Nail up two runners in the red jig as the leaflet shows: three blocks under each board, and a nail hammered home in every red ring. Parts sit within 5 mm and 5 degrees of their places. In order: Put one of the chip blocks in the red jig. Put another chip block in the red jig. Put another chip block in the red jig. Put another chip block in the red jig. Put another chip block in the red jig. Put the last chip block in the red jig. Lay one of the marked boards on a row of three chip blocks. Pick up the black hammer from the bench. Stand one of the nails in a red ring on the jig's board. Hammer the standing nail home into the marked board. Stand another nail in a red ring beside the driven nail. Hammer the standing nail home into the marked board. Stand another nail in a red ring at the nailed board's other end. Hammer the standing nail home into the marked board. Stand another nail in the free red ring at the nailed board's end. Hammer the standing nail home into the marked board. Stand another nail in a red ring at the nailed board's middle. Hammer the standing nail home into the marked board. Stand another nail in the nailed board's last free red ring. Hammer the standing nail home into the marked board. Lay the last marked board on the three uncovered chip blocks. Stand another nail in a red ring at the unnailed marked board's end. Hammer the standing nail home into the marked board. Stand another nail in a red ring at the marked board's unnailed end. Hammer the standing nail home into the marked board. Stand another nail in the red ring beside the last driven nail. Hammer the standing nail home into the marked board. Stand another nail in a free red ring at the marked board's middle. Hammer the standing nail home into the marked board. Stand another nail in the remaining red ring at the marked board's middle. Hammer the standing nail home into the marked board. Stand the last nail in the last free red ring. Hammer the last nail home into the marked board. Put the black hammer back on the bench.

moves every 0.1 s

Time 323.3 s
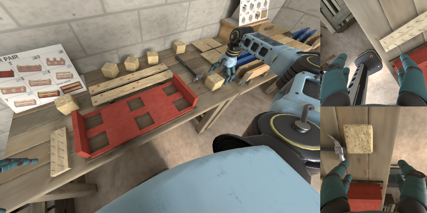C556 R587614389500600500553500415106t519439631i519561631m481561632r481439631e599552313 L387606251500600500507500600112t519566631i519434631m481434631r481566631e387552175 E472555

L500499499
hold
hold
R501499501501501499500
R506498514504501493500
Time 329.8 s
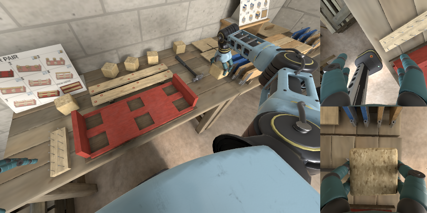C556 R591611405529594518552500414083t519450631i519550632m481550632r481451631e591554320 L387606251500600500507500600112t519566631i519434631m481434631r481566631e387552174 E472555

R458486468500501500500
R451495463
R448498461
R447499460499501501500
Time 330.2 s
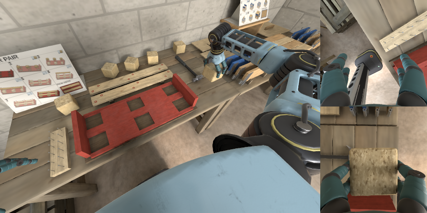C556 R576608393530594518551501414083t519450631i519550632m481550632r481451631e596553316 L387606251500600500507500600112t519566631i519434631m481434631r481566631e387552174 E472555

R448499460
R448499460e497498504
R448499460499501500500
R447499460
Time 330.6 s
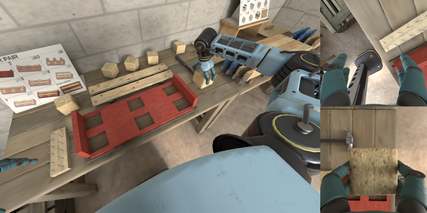C556 R558608380530594518550501414083t519450631i519550632m481550632r481451631e596552316 L387606251500600500507500600112t519566631i519434631m481434631r481566631e387552174 E472555

R447499460
R448499461499501501500
R449499461
R452503464
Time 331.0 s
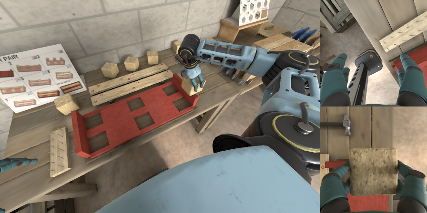C556 R540608366530594518549501413083t519450631i519550632m481550632r481451631e591553320 L387606251500600500507500600112t519566631i519434631m481434631r481566631e387552174 E472555

R459510468499501500500
R472523478
R486535488
R497545495e494512502
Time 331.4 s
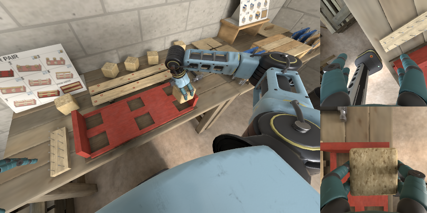C556 R530615358531594517549500413083t519450631i519550632m481550632r481451631e585557324 L387606251500600500507500600112t519566631i519434631m481434631r481566631e388552174 E472555

R502546499e496509501
R502533499e496507501
hold
R500503498
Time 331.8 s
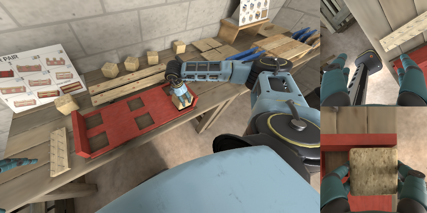C556 R530628357531594516548499413083t519450631i519550632m481550632r481451631e584560324 L387606251500600500507500600112t519566631i519434631m481434631r481566631e387552174 E472555

hold
hold
hold
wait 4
R502501501
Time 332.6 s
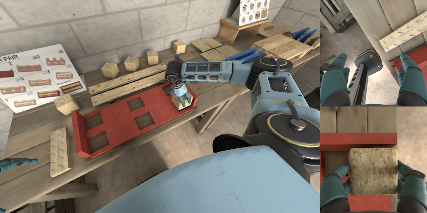C556 R530628357530594516549500413083t519450631i519550632m481550632r481451631e584560324 L387606251500600500507500600112t519566631i519434631m481434631r481566631e387552174 E472555

R503504503
R504509504
R504511504
R503513503
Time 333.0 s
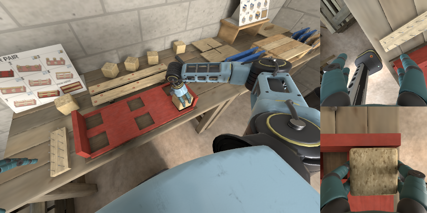C556 R531631359530594516549500413083t519450631i519550632m481550632r481451631e584561324 L387606251500600500507500600112t519566631i519434631m481434631r481566631e387552174 E472555

R502511501
R501507500
R500504500
hold
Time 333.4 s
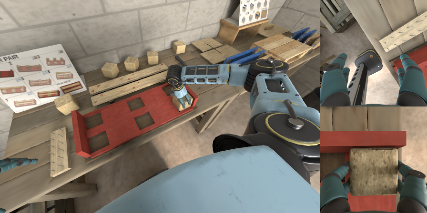C556 R531635360530594516548499412083t519451631i519550632m481551632r481451631e583562324 L387606251500600500507500600112t519566631i519434631m481434631r481566631e387552174 E472555

hold
R500498499
hold
R500500499
R500503499t500522500i500466498m500466498r500534497
Rt500507501i500488501m500488501r500512501
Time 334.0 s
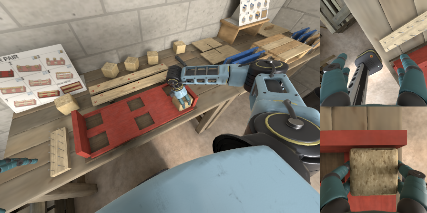C556 R531635359530594516548499412083t519451631i519550632m481550632r481451631e583562324 L387606251500600500507500600112t519566631i519434631m481434631r481566631e387552174 E472555

Rt500499500i500501500m500501500r500499500
R500500500t500497500i500503500m500503500r500497500
Rt500495500i500504500m500504500r500495500
Rt500491500i500508500m500508500r500492500
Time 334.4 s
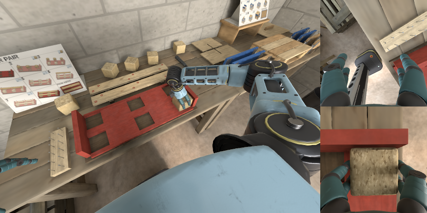C556 R531636360530594516549500413091t519447631i519554632m481555632r481447631e583562324 L387606251500600500507500600112t519566631i519434631m481434631r481566631e387552174 E472555

Rt500493500i500508500m500509500
Rt500497500i500505500r500496500
R501497499i500500499m500502500
R501486499i500498500m500499500
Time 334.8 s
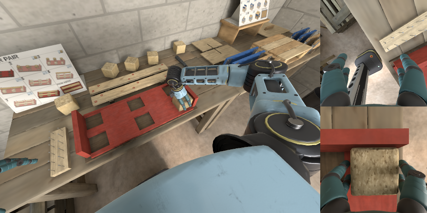C556 R531636360530594516549500413105t519440631i519561632m481563631r481441631e583562324 L387606251500600500507500600112t519566631i519434631m481434631r481566631e388552174 E472555

R501473499m500496500
R501464499i500499500
R501461499
R501461499
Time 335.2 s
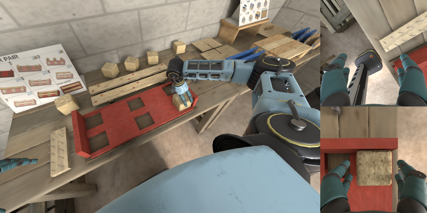C556 R531625360530594517549500413102t519441631i519559631m481559632r481441631e585559324 L387606251500600500507500600112t519566631i519434631m481434631r481566631e387552174 E472555

R500463499
R500474500
hold
hold
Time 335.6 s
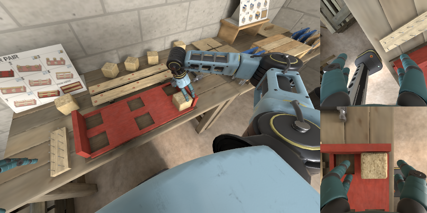C556 R531615360530594517549500413102t519441631i519559631m481559632r481441631e586556324 L387606251500600500507500600112t519566631i519434631m481434631r481566631e387552174 E472555

R501499499
hold
B500500499
B503500490
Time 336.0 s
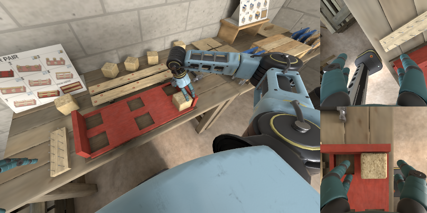C556 R531615360530594516549500413102t519441631i519559631m481559632r481441631e586556324 L387606251500600500507500600112t519566631i519434631m481434631r481566631e388552174 E472555

B508501474
B513501456
B517501443
B519501435
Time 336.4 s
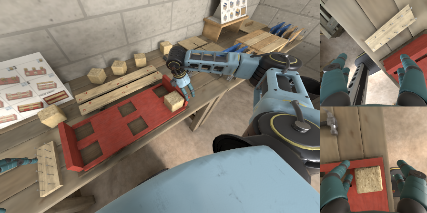C556 R531615360530594516549500413102t519441631i519559631m481559632r481441631e584556325 L387606251500600500507500600112t519566631i519434631m481434631r481566631e389552171 E472555

B519502435
B517501441
B514501453
B509501470
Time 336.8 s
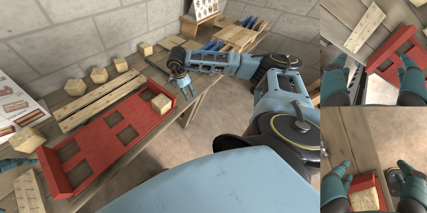C556 R531615359530594516549500413102t519441631i519559631m481559632r481441631e585556324 L387606251500600500507500600112t519566631i519434631m481434631r481566631e388552172 E472555

B503500488
hold
hold
hold
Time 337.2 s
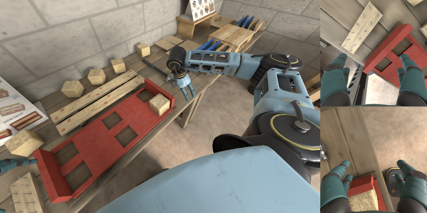C556 R531615360530594517549500413102t519441631i519559631m481559632r481441631e586556324 L387606251500600500507500600112t519566631i519434631m481434631r481566631e387552175 E472555

hold
hold
hold
hold
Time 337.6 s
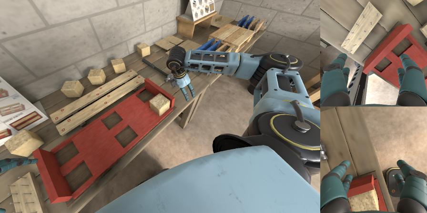C556 R531615359530594516549500413102t519441631i519559631m481559632r481441631e586556324 L387606251500600500507500600112t519566631i519434631m481434631r481566631e388552174 E472555

hold
E512498
E538495
E572490
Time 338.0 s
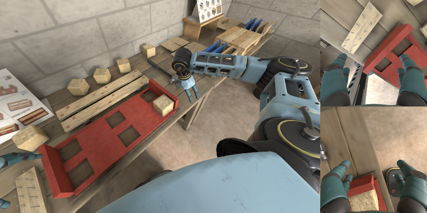C555 R541615357531594514542500409102t519441631i519559631m481559632r481441631e593557317 L389606259500600500514500599112t519566631i519434631m481434631r481566631e383552183 E476554

E603486
E621483
E620484
E601486
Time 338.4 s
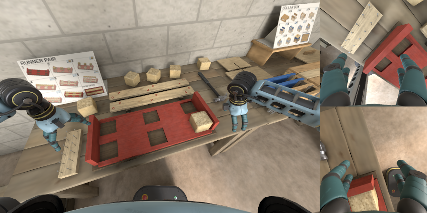C551 R594616323534594498495500400102t519441631i519559631m481559632r481441631e621558264 L414608307500600500558500581112t519566631i519434631m481434631r481566631e374553242 E504551

E568491
hold
hold
hold
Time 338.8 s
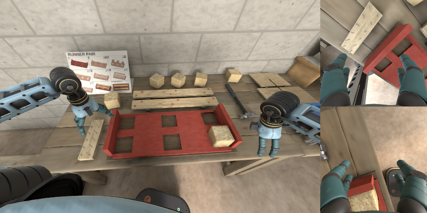C550 R608617305533594492478500403102t519441631i519559631m481559632r481441631e625558242 L428608321500600500572500570112t519566631i519434631m481434631r481566631e378554264 E514549

hold
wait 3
L499499503501501500500
L494499516503502501500
L488498536505505503500
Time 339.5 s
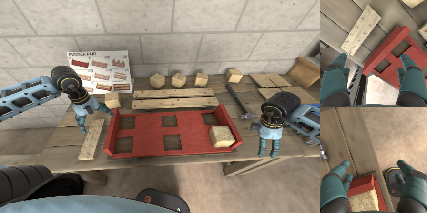C550 R608617305533594492477500403102t519441631i519559631m481559632r481441631e625558242 L427608325500600501573499569112t519566631i519434631m481434631r481566631e378554265 E514549

L482496559509509505500
L479494578512513507500
Re499500501 L479493591514517507500e519492544
L482494597515519508500e524498548
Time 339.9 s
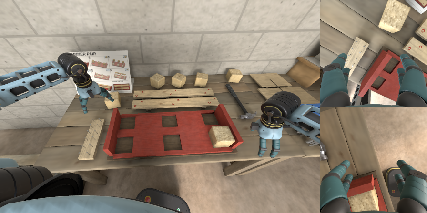C550 R608617305533594492477500403102t519441631i519559631m481559632r481441631e625558242 L421606348494599512581498558112t519566631i519434631m481434631r481566631e382549277 E514549

Re499501501 L487499594515520508500e528506547
L492504584514519507500e530511542
Re499503501 L496509569511517506500e528515535
L497512551509513505500e524516527
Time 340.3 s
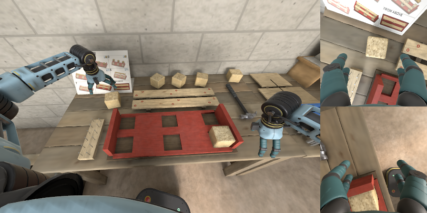C550 R608616305533594492477500403102t519441631i519559631m481559632r481441631e625559241 L416608381491596528593499536112t519566631i519434631m481434631r481566631e392552292 E514549

L499511533506509504500e518513518
L499507517
hold
L500500501502501501500
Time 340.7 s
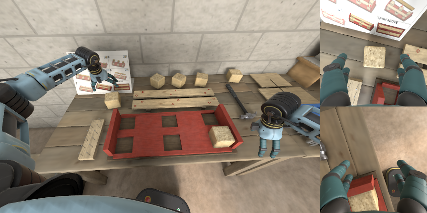C550 R608617305533594492477500403102t519441631i519559631m481559632r481441631e625559241 L416611387490594532595500530112t519566631i519434631m481434631r481566631e396555297 E514549

hold
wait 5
L501499498
hold
hold
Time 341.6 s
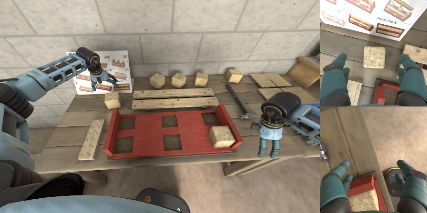C550 R608617305533594492477500403102t519441631i519559631m481559632r481441631e625559241 L416611387489594533595500530112t519566631i519434631m481434631r481566631e396555297 E514549

L500499499
hold
L500501499t500495500i500505500m500505500r500495500
L500512499t500493502i500511503m500511503r500489503
L500525499500500499500t500496500i500504500m500504500r500496500
L500537499t500491502i500514503m500514503r500486503
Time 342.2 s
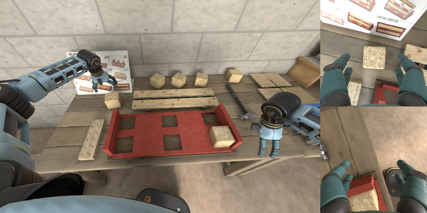C550 R608617305533594492477500403102t519441631i519559631m481559632r481441631e625559241 L416615388490594532595500530103t519560632i519441633m481441633r481559633e397557297 E514549

L500540499t500501499i500498499m500498499r500502499
L500529499t500493501i500511502m500511502r500489502
L500514498t500504499i500494498m500494498r500506498
Lt500504499i500494498m500494498r500506498
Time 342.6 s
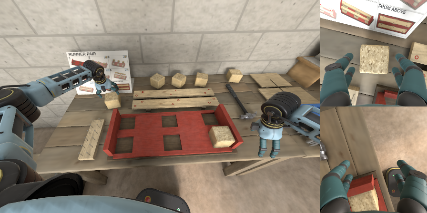C550 R608617305533594492477500403102t519441631i519559631m481559632r481441631e625559241 L416626388490594532595500530093t519556633i519447634m481447634r481553634e398560298 E514549

hold
hold
L501508500500503500500
L501518501500505501500
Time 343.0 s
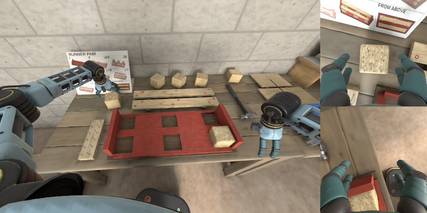C550 R608617305533594492477500403102t519441631i519559631m481559632r481441631e625559241 L416626388491594533596500529105t519561631i519439631m481439631r481561631e398560298 E514549

L501527501
L501530500
L500531499
L500530498
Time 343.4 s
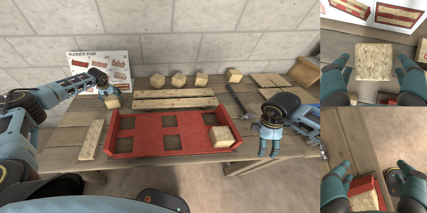C550 R608617305533594492477500403102t519441631i519559631m481559632r481441631e625559241 L417636388491594532597500526106t519561631i519439631m481439631r481561631e400564299 E514549

L500520498
L500510498
L500502499
Lt500496500i500504500m500504500r500496500
